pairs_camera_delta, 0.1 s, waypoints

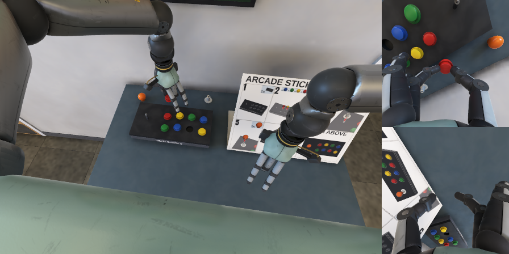R 240 98 579, -1 49 87, -48 76 -44, 37, tips 0 -28 145, 23 98 133, 0 26 146, -23 98 133. L -91 -130 734, -1 50 87, -71 -61 34, 18, tips 0 19 145, 23 -78 145, 0 -17 146, -23 -78 145. Base. Head 8 60. Camera 1475, 0 -50 -87

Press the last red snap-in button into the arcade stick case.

R: position x=+0 y=+0 z=+0 grip=+1 thumb thumb_x=+0 thumb_y=-1 thumb_z=+0 index index_x=+0 index_y=+3 index_z=-3 middle middle_x=+0 middle_y=+0 middle_z=+0 ring ring_x=+0 ring_y=+4 ring_z=-4 | L: position x=+28 y=+30 z=-20 rotation rx=-0.6 ry=+8.4 rz=+14.2 grip=-15 thumb thumb_x=+0 thumb_y=-12 thumb_z=-4 index index_x=+0 index_y=+0 index_z=+0 middle middle_x=+0 middle_y=+19 middle_z=-7 ring ring_x=+0 ring_y=-1 ring_z=-1 | base forward=+1 left=+0 turn_left=+0.0 | head pan=-0.1 tilt=-0.1
